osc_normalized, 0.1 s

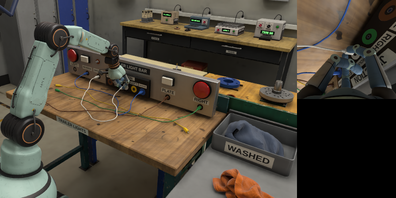R 573 7 916, 37 0 -93, 93 -2 37, 18, tips 0 28 100, 12 2 143, -11 2 142. Base. Camera -487 -884 1485, 76 50 -42, 57 -82 4

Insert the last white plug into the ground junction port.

[0.020, 0.002, 0.000, 0.008, -0.040, 0.000, 0.95, 0.000, 0.000, 0.000, 0.000, 0.000, 0.000, 0.000, 0.000, 0.000, 0.000, 0.000, 0.000]
